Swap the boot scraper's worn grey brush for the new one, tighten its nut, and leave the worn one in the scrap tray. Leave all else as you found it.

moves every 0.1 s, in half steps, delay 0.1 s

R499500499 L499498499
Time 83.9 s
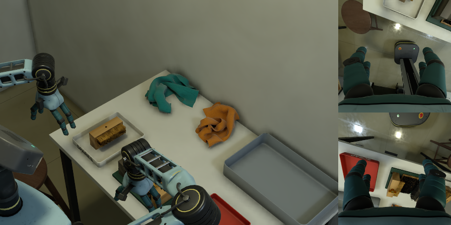C544 R482830498500600500414500551112t519434631i519566631m481566631r481434631e519753434 L411808562500600500586500449112t519566631i519434631m481434631r481566631e338766545

B503502499
B510508495
B520516490
B531523485
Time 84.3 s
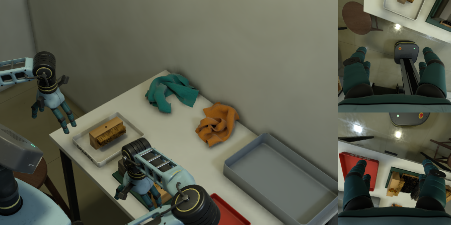C544 R483830500500600500414500552112t519434631i519566631m481566631r481434631e518753436 L412807564500600500586500448112t519566631i519434631m481434631r481566631e338766547

B539529482
B545533479
B549536476
R499498496 L499498496 B551538475
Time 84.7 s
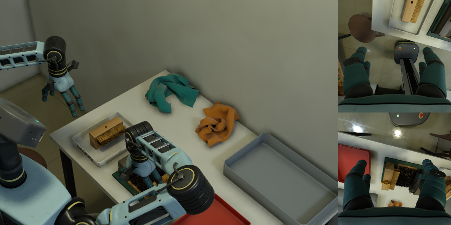C544 R484831518500600500418500557112t519434631i519566631m481566631r481434631e516753450 L418808587500600500583500443112t519566631i519434631m481434631r481566631e342766570

B550538476
B548535477
B543531479
B536527483
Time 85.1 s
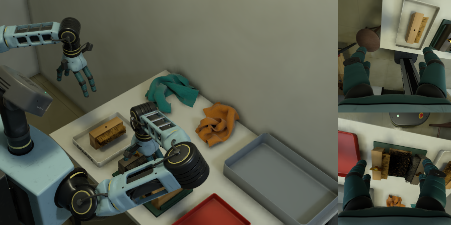C544 R487830539500600500422500562112t519434631i519566631m481566631r481434631e514753468 L426808612500600500578500438112t519566631i519434631m481434631r481566631e350766601

B527521487
B518513491
B508506496
hold
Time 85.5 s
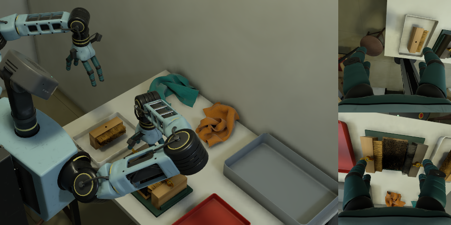C544 R489830549500600499424500565112t519434631i519566631m481566631r481434631e514753478 L431808624500600499576500435112t519566631i519434631m481434631r481566631e355766619

hold
hold
hold
hold
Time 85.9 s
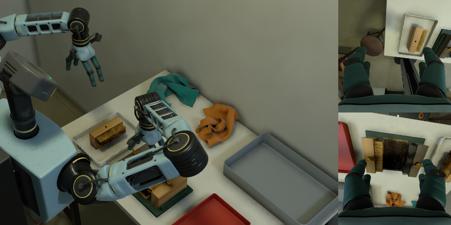C544 R489830548500600500424500565112t519434631i519566631m481566631r481434631e514753479 L431808623500600500576500435112t519566631i519434631m481434631r481566631e355766619

hold
hold
hold
hold
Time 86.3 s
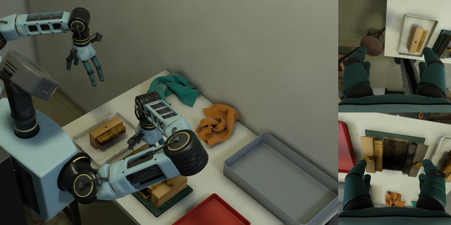C544 R489830548500600500424500565112t519434631i519566631m481566631r481434631e514753479 L431808623500600500576500435112t519566631i519434631m481434631r481566631e355766619

hold
R508500497500468500500t500504500i500496500m500496500r500504500 L507504487500514500500t500495500i500505500m500505500r500495500
R520500494500436500500t500508501i500493501m500493501r500507501 L518508473500526500500t500488500i500512500m500512500r500488500
R534498491500410500500t500507502i500489503m500489503r500511503 L534514455500538500500t500488500i500512500m500512500r500488500
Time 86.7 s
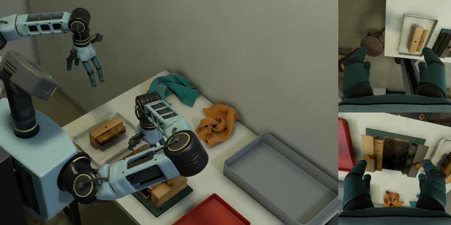C544 R490830548500600500418500558111t519436631i519564631m481564631r481436631e514754479 L431808623500600500573500432111t519563631i519436631m481436631r481564631e356766619

R545498489500400500500t500503500i500497500m500497500r500503500 L547518442500540500500t500489500i500511500m500511500r500489500
R558500487500394500500t500502499i500498499m500498499r500502499e513528470 L554522432500542500500t500489500i500511500m500511500r500489500
R565500486501388499500e510526470 L556524426500544500500t500489500i500511500m500511500r500489500
R568500486501382499500t500503499i500498499m500498499r500502499e508526472 L559524424499546499500t500489500i500511500m500511500r500489500
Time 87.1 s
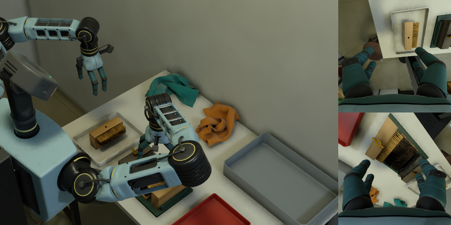C544 R498830547499600500400499503099t519442632i519558632m481558632r481442632e516759475 L439812613499600500555500417082t519548631i519450631m481450631r481550631e362766620

R569500487501378499500t500503499i500497499m500497499r500503499e507524473 L559524424499548499500t500489500i500511500m500511500r500489500
R571498486499374499500t500505501i500492501m500492501r500508501 L559526424499550499500t500489500i500511500m500511500r500489500
R569498487499372499500t500515502i500478502m500478502r500522502 L558526425499552499500t500489500i500511500m500511500r500489500
R565498486500372497500t500501500i500499500m500499500r500501500 L558526425500552497500t500495500i500511500m500511500r500489500
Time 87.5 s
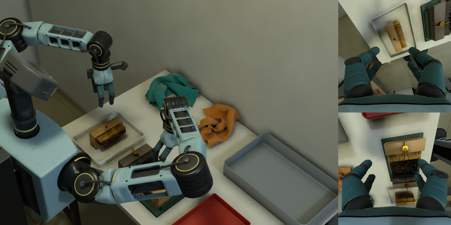C544 R511830544499600500423499436090t519447631i519553632m481553632r481447632e518763469 L450816600499600500529500404056t519535631i519463632m481463632r481537631e374766619

R558500487501372499500t500497499 L558524425500552497500t500495500i500505500m500505500r500495500
R549500487501376499500i500510498m500510498r500490498 L558524425499554499500t500499499i500501499m500501499r500499499e576504474
R541498490501380499500 L558526425499554499500t500494499i500506499m500506499r500494499
R530498493500386500500e501506499 L558526425499552499500t500499500i500501500m500501500r500499500
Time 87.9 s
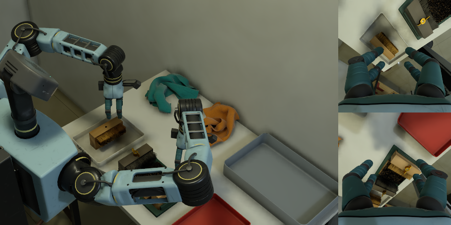C544 R521830542499600500487500401089t519447631i519552632m481552631r481448632e519767466 L460821587499600500498500400044t519529631i519469631m481469631r481531631e387767616

R520498497500392500500e501502501 L556526426500552497500t500497500i500506499m500506499r500494499
R513498499500396497500e500500503 L557530429500550497500t500501500i500500501m500500501r500500501
R507498499501404499500 L554538432501550499500t500501500i500499500m500499500r500500501
R503498497501434499500 L544546442500548500500i500499500m500499500r500501500
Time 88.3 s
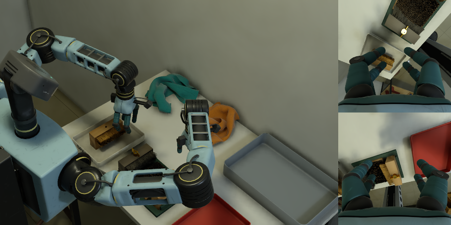C544 R525830542500600500549500413091t519446631i519554631m481554631r481446631e519768466 L471826575500600500467500405038t519527631i519473631m481473631r481527631e400769610

R501498499500466500500 L535552453499546499500
L521550470499544499500
L511544483500542497500
L501532493500542497500
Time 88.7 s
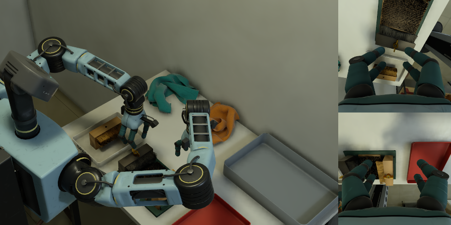C544 R526830542500600500567500426091t519446631i519554631m481554631r481446631e519769466 L477834567499600500443500418039t519528631i519472631m481472631r481528631e409774604

L500520497499538499500
L499510499500528500500
hold
hold
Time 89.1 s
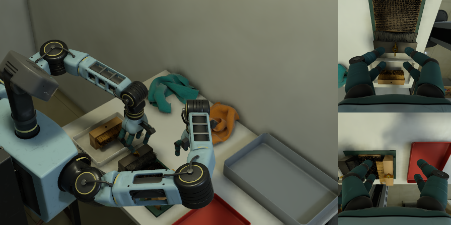C544 R525830542500600500567500426091t519446631i519554631m481554631r481446631e519769466 L478838567500600500427500431039t519528631i519472631m481472631r481528631e410776604

hold
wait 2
R496498499
R493498499 L494498500
hold
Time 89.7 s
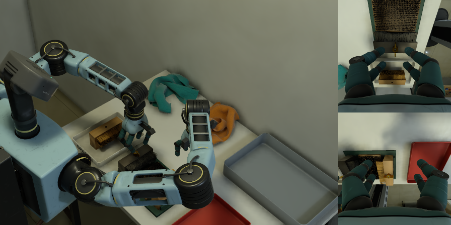C544 R525830542500600500567500426091t519446631i519554631m481554631r481446631e519769466 L478838567500600500427500432039t519528631i519472631m481472631r481528631e411776604

hold
hold
R497498500
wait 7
L497518497t500495500i500505500m500505500r500495500
L499538496499502499500
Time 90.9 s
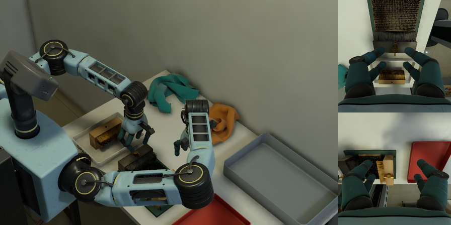C544 R525830542500600500567500426091t519446631i519554631m481554631r481446631e519769465 L477838567500600500427500432039t519528631i519472631m481472631r481528631e410776604

L499546496499504499500
L499544499t500495500i500504500m500504500r500496500
L497536500t500495500i500504500m500504500r500496500
L497528500501502499500i500504500m500504500r500496500
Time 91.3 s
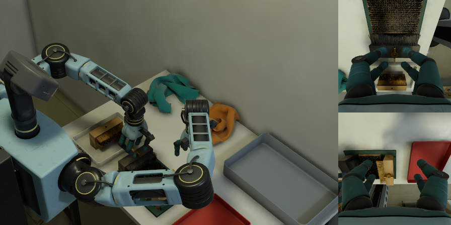C544 R525830542500600500567500426091t519446631i519554631m481554631r481446631e519769465 L477846566500600500426500433027t519522631i519478631m481478631r481522631e411780604

L496518499t500495500i500504500m500504500r500496500
Lt500495500i500504500m500504500r500496500
Li500504500m500504500r500496500
Lt500495500i500504500m500504500r500496500
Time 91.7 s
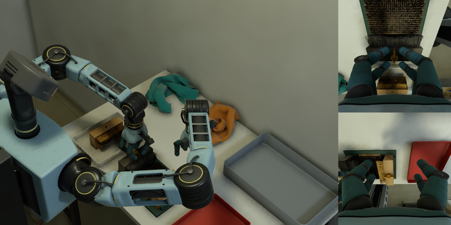C544 R525830542500600500567500426091t519446631i519554631m481554631r481446631e519769465 L477849566500600500425500434017t519516631i519482631m481482631r481518631e411781604

Lt500495500i500504500m500504500r500496500
Lt500495500i500504500m500504500r500496500
Lt500495500i500504500m500504500r500496500
Lt500495500i500499500m500499500r500502500
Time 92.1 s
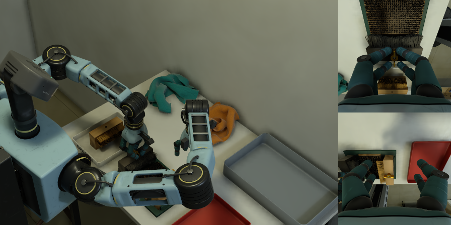C544 R525830542500600500567500426091t519446631i519554631m481554631r481446631e519769465 L477849566500600500425500434007t519510631i519487631m481487631r481513631e411781604

Lt500495500
L499498501500498500500t500498499i500503499m500503499r500497499
L499498501500488500500t500492495i500515494m500515494r500485494
L499500501500476500500t500485491i500526487m500526487r500474487
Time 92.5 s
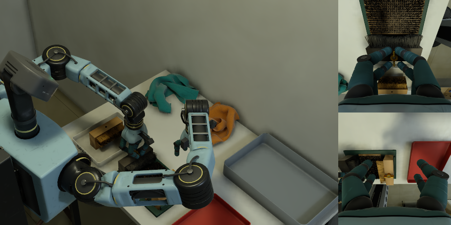C544 R525830541500600500567500426091t519446631i519554631m481554631r481446631e519769465 L477849566500600500425500433003t519507631i519488630m481488630r481513630e411781604

L499500501500460500500t500480488i500529483m500528483r500471483
L497498500499444499500r500475484
L497498500499428499500i500526484r500475485
L497498500500412500500
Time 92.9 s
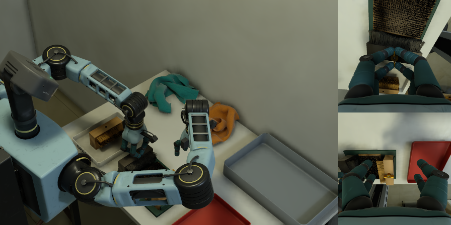C544 R525830542500600500567500426091t519446631i519554631m481554631r481446631e519769466 L477849566500600500444500417000t519506630i519492629m481493629r481507629e411781604

L497498500500388500500
L497498500500368500500e506488494
L497498500501356499500
L497498500501350499500
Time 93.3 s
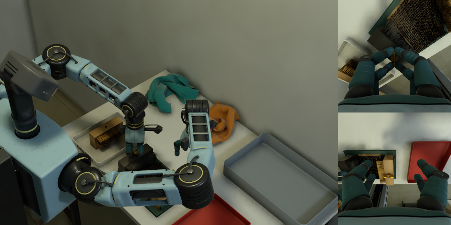C544 R525830542500600500567500426091t519446631i519554631m481554631r481446631e519769466 L477849566500600500508500400000t519506630i519492629m481493629r481507629e411780603

L497498500500348500500
L497498500500348500500
L497498500500348500500
L497498500500348500500
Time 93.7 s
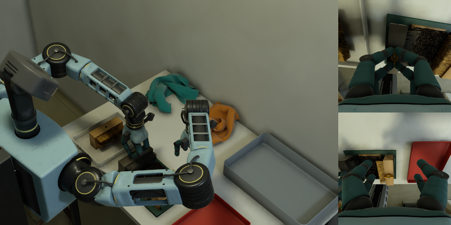C544 R525830542500600500567500426091t519446631i519554631m481554631r481446631e519769466 L477849566500600500582500443000t519506630i519492629m481493629r481507629e412778603

L497498500500348500500
L497498500500348500500e506482492
L497498500501348501500
L497498500501356501500
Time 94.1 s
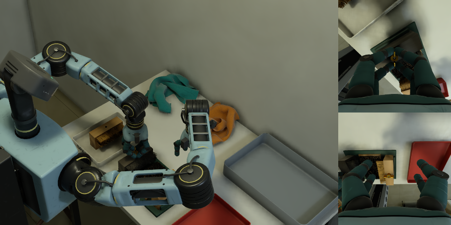C544 R525830542500600500567500426091t519446631i519554631m481554631r481446631e519769466 L478849566500600500596500529000t519506630i519492629m481493629r481507629e412777602

L497498500500398500500
L497498500500446500500
L496498499500480500500
hold
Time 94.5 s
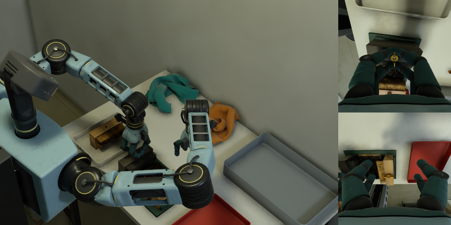C544 R525830542500600500567500426091t519446631i519554631m481554631r481446631e519769466 L478849566500600500566500575000t519506630i519492629m481493629r481507629e412774602

hold
hold
Lt500490495i500514493m500513493r500487493
Lt500499500i500499500m500499500r500499500
Lt500502500i500498500m500498500r500502500
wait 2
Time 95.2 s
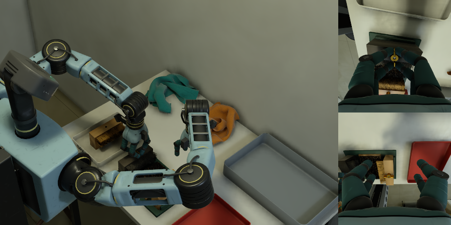C544 R525830542500600500567500426091t519446631i519554631m481554631r481446631e519769465 L478849566500600500565500576001t519508631i519491630m481491629r481509629e412774601

hold
L497498500500498500500
L497498500500494500500
L497488500500486500500
L497472500500478500500
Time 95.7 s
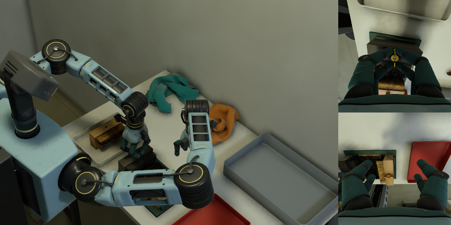C544 R525830542500600500567500426091t519446631i519554631m481554631r481446631e519769465 L477848566499600500563501577003t519509630i519490629m481491629r481510629e412774601

L497464500501502499500t500498499i500501500
L497474500501556499500r500498500
L496488499500606500500t500501499m500501500r500499500
L497496500500634500500t500503501i500498501m500499501r500501501
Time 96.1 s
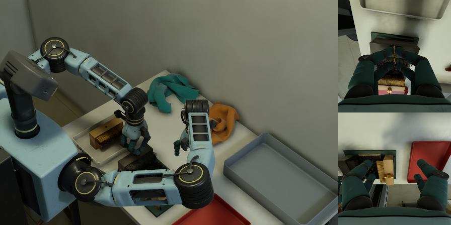C544 R525830541500600500567500426091t519446631i519554631m481554631r481446631e519769465 L477844566500600500572500569001t519508630i519491629m481490629r481509629e412772602

L497500500500644500500t500504501m500498501r500503501
L497498500500646500500i500497502m500497502r500503502
L496500499500648500500i500498501r500503501
L496498499500648500500r500502501
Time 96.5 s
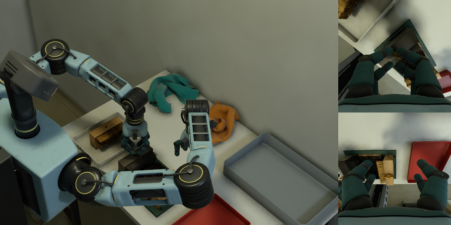C544 R525830542500600500567500426091t519446631i519554631m481554631r481446631e519769466 L477844566500600500600500492007t519512631i519489631m481489630r481511630e411775602

L497498500500648500500i500499500
L497500500500646500500
L497500500499646499500
L497498500499646499500
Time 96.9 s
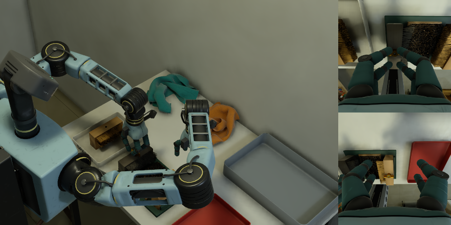C544 R525830542500600500567500426091t519446631i519554631m481554631r481446631e519769465 L477844566500600500558501419008t519512631i519488631m481488631r481512631e411777603

L497498500499646499500
L497500500500646500500
L497510500500630500500
L497526500500598500500
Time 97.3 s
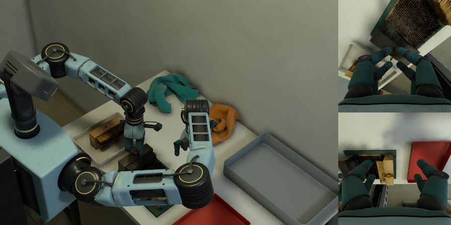C544 R525830542500600500567500426091t519446631i519554631m481554631r481446631e519769465 L477844566500600500477500403008t519512631i519488631m481488631r481512631e411779604

L497532500500536500500
L497524500500456500500e503502497
L499510499501394499500
L497502500501362499500
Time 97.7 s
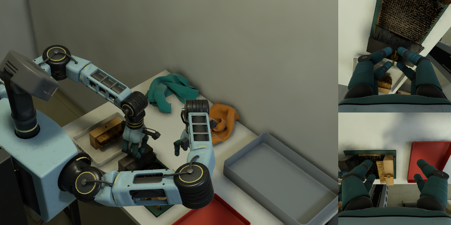C544 R525830542500600500567500426091t519446631i519554631m481554631r481446631e519769465 L477848566500600500465500406009t519513631i519488631m481487631r481512631e411782604

L497498500501352499500
L497500500499348499500t500500501
L497500500500348500500
L497500500500348500500m500502499
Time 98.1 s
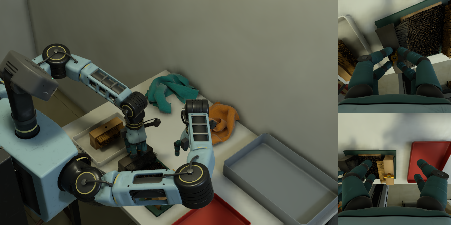C544 R525830542500600500567500426091t519446631i519554631m481554631r481446631e519769466 L477848566500600500549500413010t519513631i519488631m481486632r481512631e411780603

L497498500500348500500
L497498500500348500500
L497498500500348500500t500498499
L497498500500348500500m500502499
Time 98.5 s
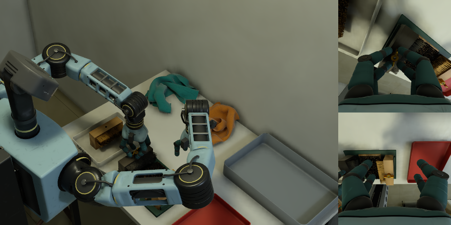C544 R525830542500600500567500426091t519446631i519554631m481554631r481446631e519769466 L477848566500600500599500484010t519514632i519488631m481487631r481512631e412779603

L497498500500348500500
L497498500500348500500t500498499e504484493
L497488500500366500500
L497470500500398500500
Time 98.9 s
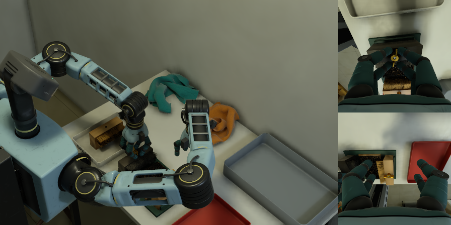C544 R525830542500600500567500426091t519446631i519554631m481554631r481446631e519769465 L477848566500600500575500566009t519513631i519488631m481487631r481512631e412777603

L496464499500464500500
L496474499500542500500
L499488499500606500500m500501500
L499496499500638500500t500501500m500500501
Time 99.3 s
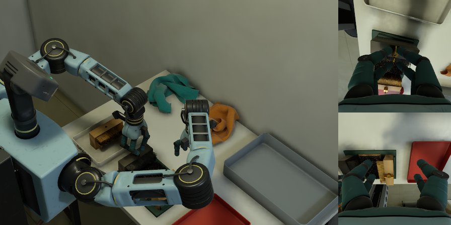C544 R525830542500600500567500426091t519446631i519554631m481554631r481446631e519769466 L477844566500600500566500576008t519512631i519488631m481488630r481512631e411774602

L497500500500648500500
L497500500500650500500m500499500
L497500500500652500500
L497500500501652499500
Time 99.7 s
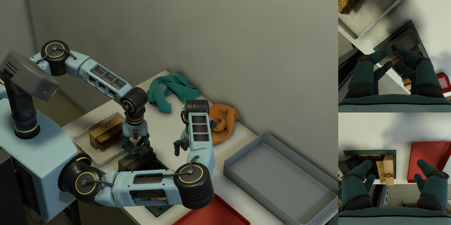C544 R525830542500600500567500426091t519446631i519554631m481554631r481446631e519769466 L477844566499600500600501499009t519513631i519488631m481488631r481512631e411776603

L497498500500652500500
L497498500500652500500
L497498500500652500500
L497500500499652499500
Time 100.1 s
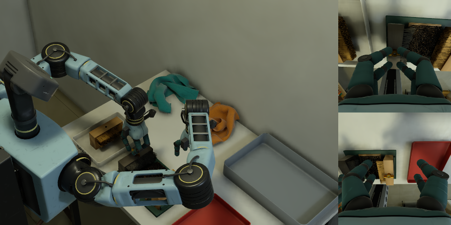C544 R525830542500600500567500426091t519446631i519554631m481554631r481446631e519769465 L477844566500600501562501421009t519513631i519488631m481487631r481512631e411778603

L497498500499652499500
L497500500500652500500
L497510500500634500500e500504500
L497526500500602500500e500512500
